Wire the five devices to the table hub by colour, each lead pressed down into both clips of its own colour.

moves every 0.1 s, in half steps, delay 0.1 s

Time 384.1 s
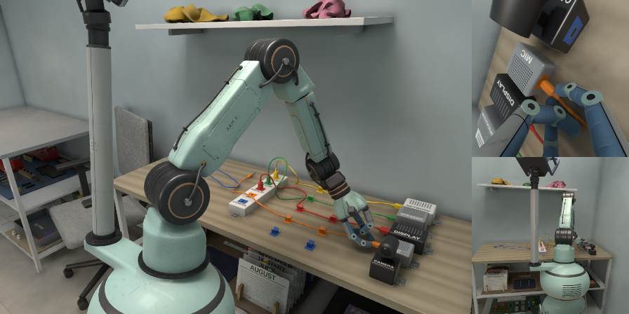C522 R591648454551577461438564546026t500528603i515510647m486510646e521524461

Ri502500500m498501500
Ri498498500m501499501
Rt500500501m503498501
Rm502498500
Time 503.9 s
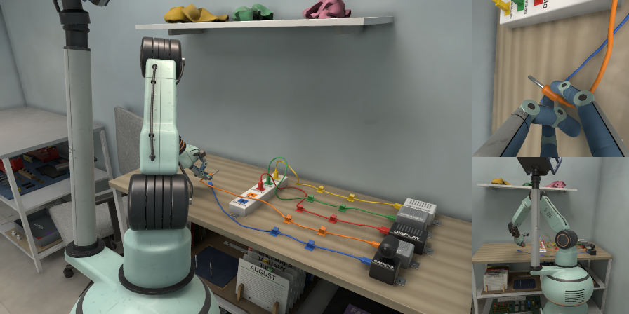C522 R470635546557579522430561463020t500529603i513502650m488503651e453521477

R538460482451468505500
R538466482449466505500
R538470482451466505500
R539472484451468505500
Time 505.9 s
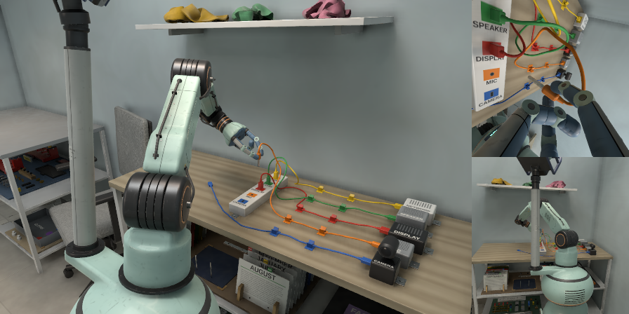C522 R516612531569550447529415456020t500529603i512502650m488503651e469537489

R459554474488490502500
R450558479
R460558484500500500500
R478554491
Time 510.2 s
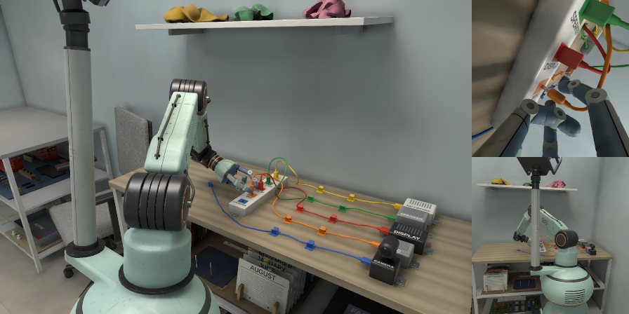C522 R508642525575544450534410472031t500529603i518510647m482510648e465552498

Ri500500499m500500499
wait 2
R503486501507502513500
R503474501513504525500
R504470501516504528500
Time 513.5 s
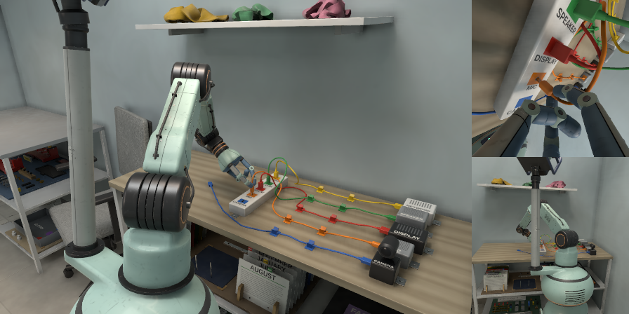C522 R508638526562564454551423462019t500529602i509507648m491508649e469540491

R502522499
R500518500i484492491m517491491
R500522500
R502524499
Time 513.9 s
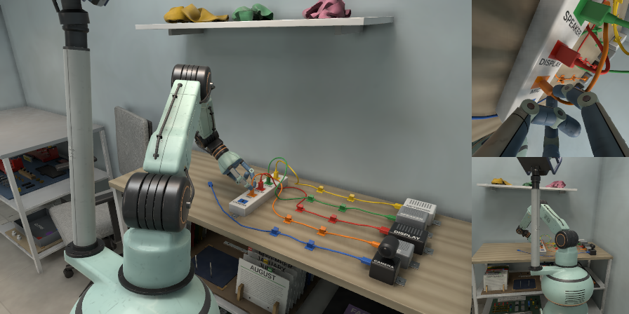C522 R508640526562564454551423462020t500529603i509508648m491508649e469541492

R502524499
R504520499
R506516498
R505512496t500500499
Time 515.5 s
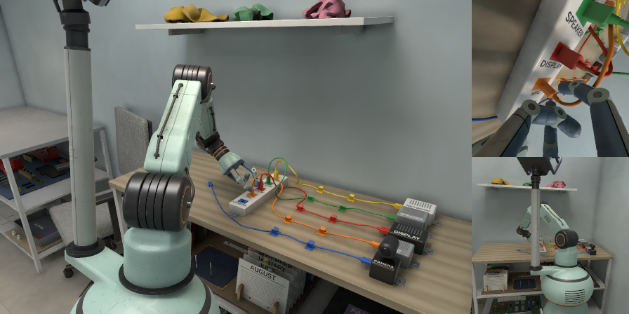C522 R508641526561564454551423462035t500529602i520511646m479512647e469541492

Rt500500501i498499501m503498500
Ri498499500m503499499
hold
hold
R485478512
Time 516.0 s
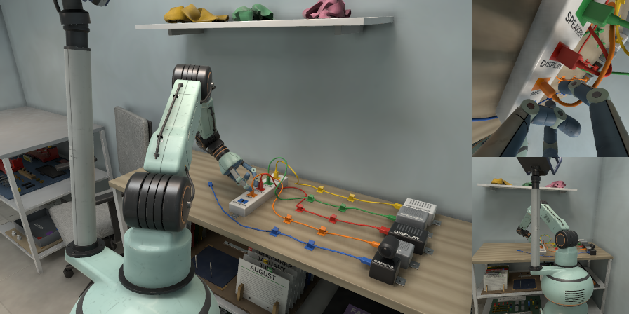C522 R508640526561564454551423462032t500529603i519511647m482511647e469541492

R469458521503500501500
R461452527518496502500
R458454525538492506500
R459462523553492511500
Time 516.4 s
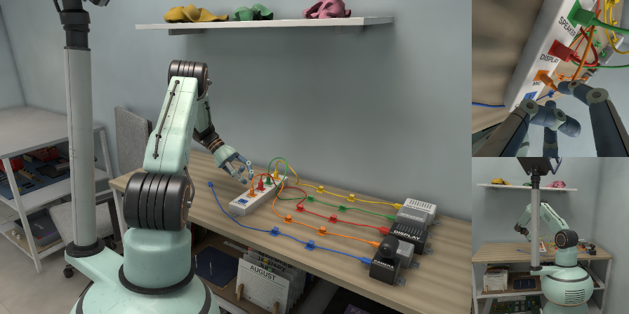C522 R503634530561567459553426458031t500529603i518510647m482511647e466536489

R462474520558494515500
R462482520563498522500
R464486517561500527500
R465488515558504532500
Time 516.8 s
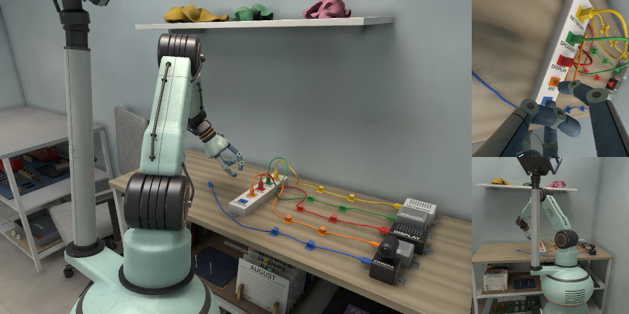C522 R494628535554584494561456434031t500529603i518510647m482511647e465519474

R463490515556508538500
R463490515553510541500
R465492515550514544500
R464498517545514548500
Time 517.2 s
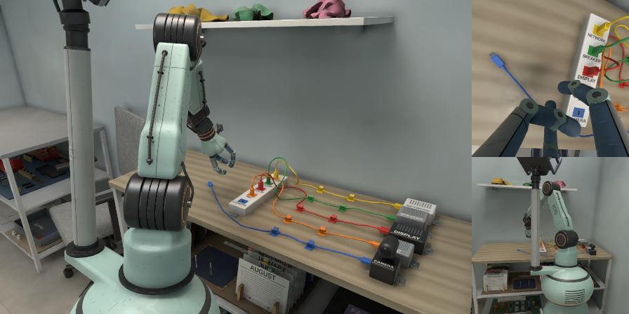C522 R485626539531590530562505422031t500529603i518510647m482511647e467509459

R464506517540514552500
R474510511525510540500
R488512508515508524500
R495512510510504516500
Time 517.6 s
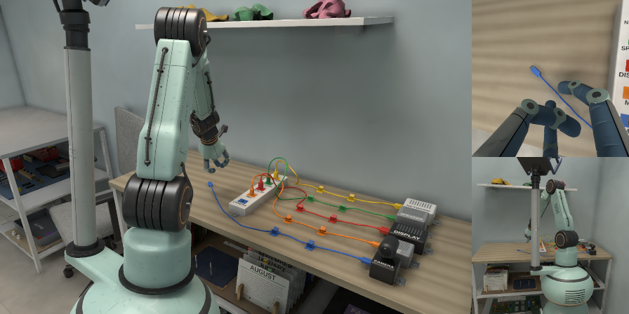C522 R477626543506585552546545423031t500529603i518510647m482511647e470507455

R494512506506504517500
R491512503504504518500
R491512503504504518500
R493514505506504517500
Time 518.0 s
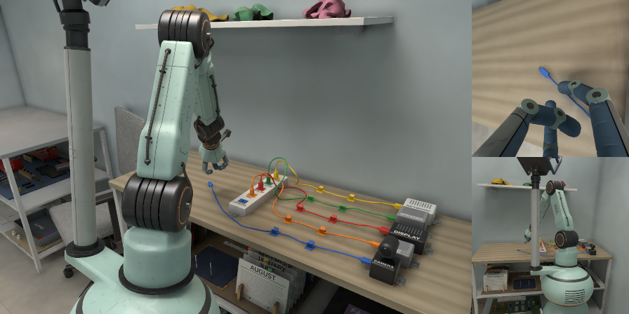C522 R475628545497582557536554424031t500529603i518510647m482511647e472508457

R493530511507506521500
R489552517507508527500
R491562518505506521500
R495558515501502510500
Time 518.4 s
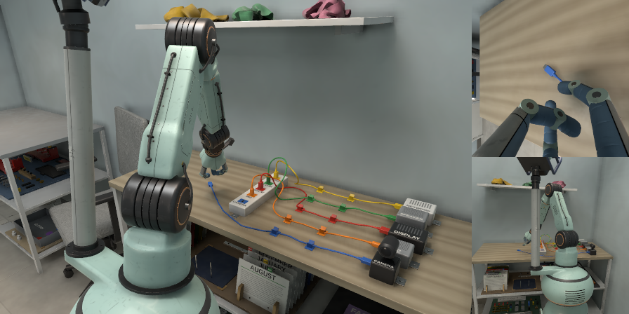C522 R473635547487578561523563426031t500529603i518510647m482511647e475513464

R497538510
R499514504
hold
hold
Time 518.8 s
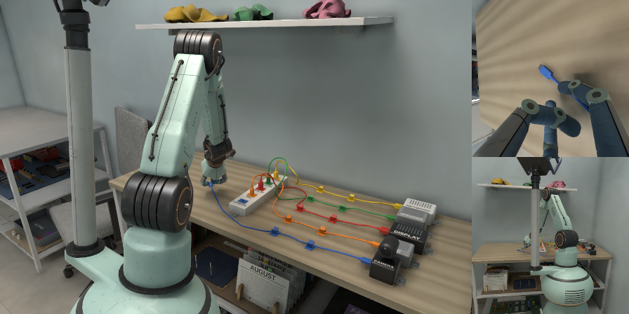C522 R472643550484577562519564426031t500529603i518510647m482511647e477519471

R497506520
R491512541
R489516548
R491516546502500499500
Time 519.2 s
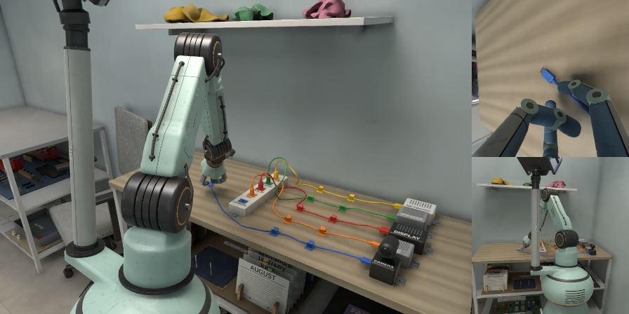C522 R471644554484577562519564426032t500529603i518510647m482511647e477521473

R495518534
R495522523
R496524514
R497522510
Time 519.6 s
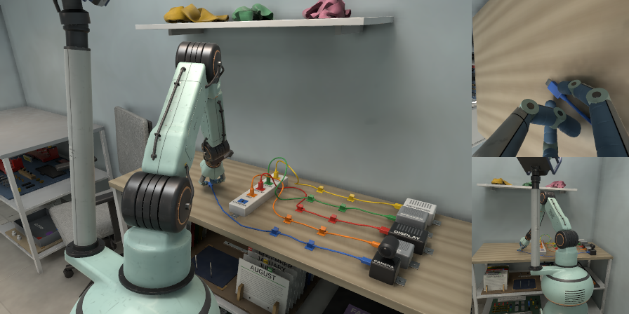C522 R470649562484577562520564426031t500529603i518510647m482511647e476526479

R499514504
hold
Ri500502500
Ri500503501m499503501
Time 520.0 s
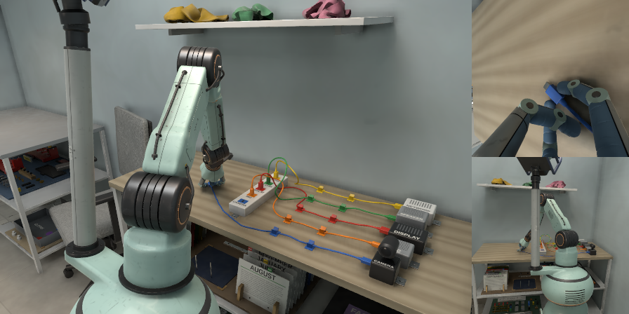C522 R469652563484576563520565426030t500529603i518509646m482509646e476529481

Ri491497501m509497501
Ri487495499m513495499
Ri489496499m511496499
Ri492500499m508500499
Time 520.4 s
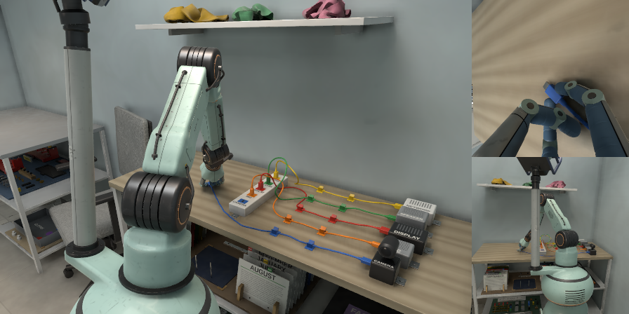C522 R469652563484576563520565426025t500529603i514507648m486507648e476529481

hold
Ri492502498
hold
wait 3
R501488502
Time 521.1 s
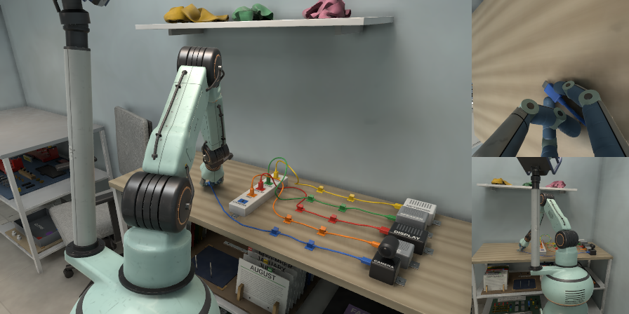C522 R469651563484576563520565426024t500529603i514506649m486506649e476529481

R501474502
R500464500
R500466500
R500480500
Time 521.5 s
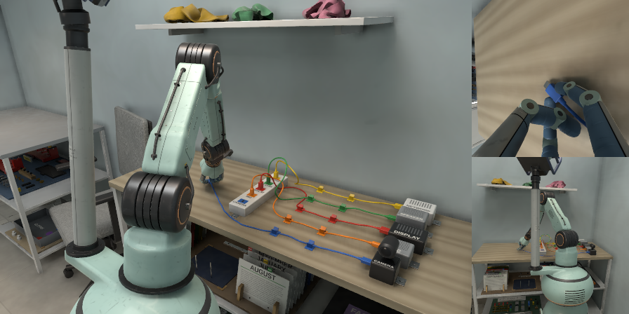C522 R469647563484576562520565426025t500529603i514508649m486508650e475526479

hold
hold
hold
Ri485491491m515492491
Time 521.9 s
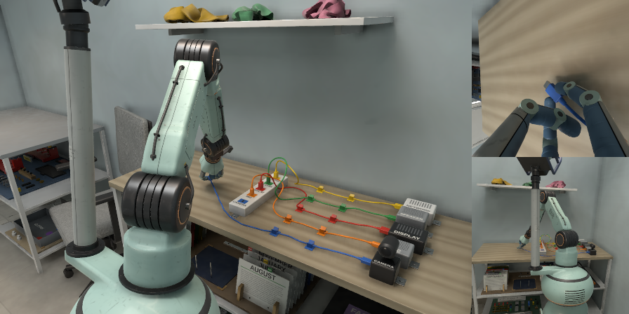C522 R469644563484576562520564426025t500529603i514508649m486508650e475524477

hold
Ri485493491
Ri485499493m514498493
Rm514500494
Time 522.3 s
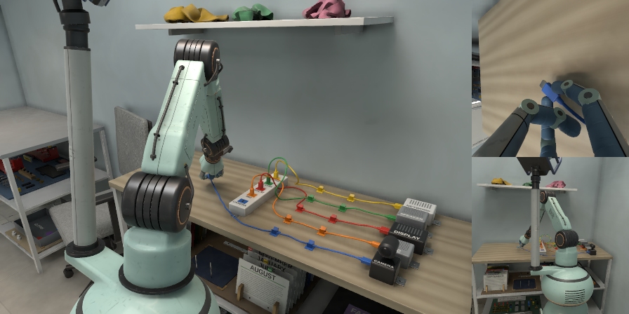C522 R469644563484576562520565426022t500529603i514502647m486502647e475524477

hold
hold
hold
hold
R503472497
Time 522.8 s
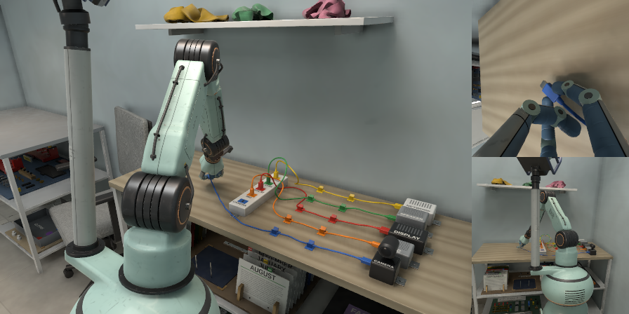C522 R469644563484576562520565426022t500529603i514503647m486503647e475524477

R507444489499498496500
R515432476496494478500
R521434463492492458500
R523448462489492457500
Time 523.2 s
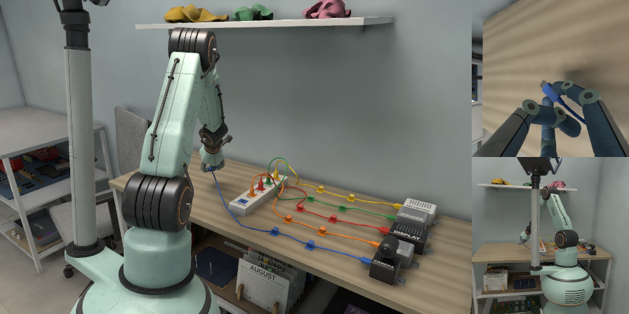C522 R472633559491579561529560426022t500529603i514503647m486503647e474517470

R522464467487492462500
R520474467484492467500
R523472462480492462500
R527466456474490456500
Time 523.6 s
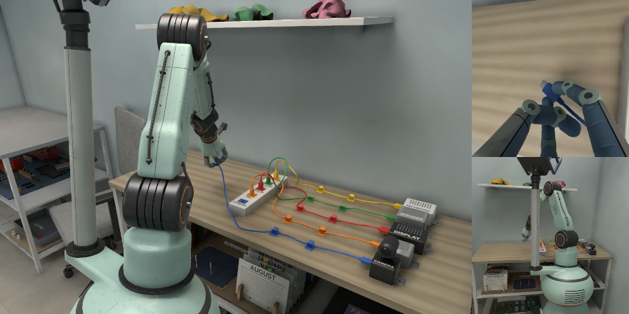C522 R478625551511585552548542423022t500529603i514503647m486503647e470509460

R533462454468488452500
R537466455463490456500
R540470458458492460500
R543472459454494461500
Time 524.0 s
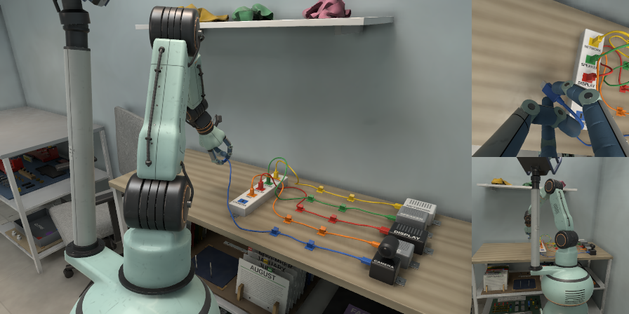C522 R486617540536587533563503422022t500529603i514503647m486503647e467506455

R546476462451498464500
R549480466449502469500
R554486468446506474500
R559488469446508479500
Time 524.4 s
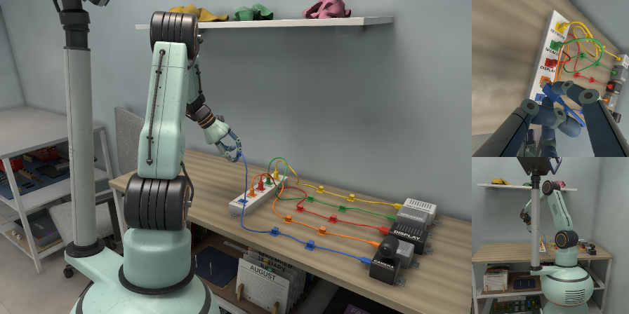C522 R497612531557582502560461430022t500529603i514503647m486503647e465508459

R561494468443512484500
R560500466444516490500
R540518463445514494500
R508540463451510498500
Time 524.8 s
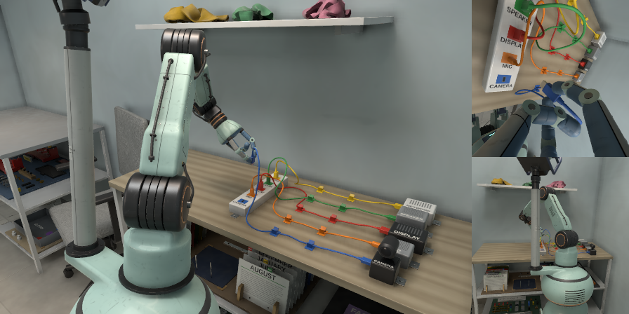C522 R510611523562570465549430449022t500529603i514503647m486503647e468518472

R476558468468504499500
R453566476
R451566481497500499500
R462560488
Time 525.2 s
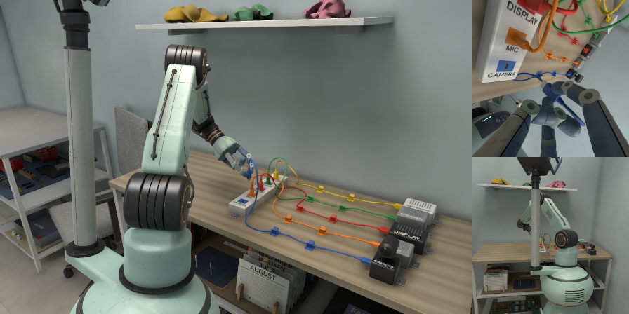C522 R504623516562560450547420463022t500529603i514503647m486503647e467527482

R476558493
R488552496
R495534498
hold
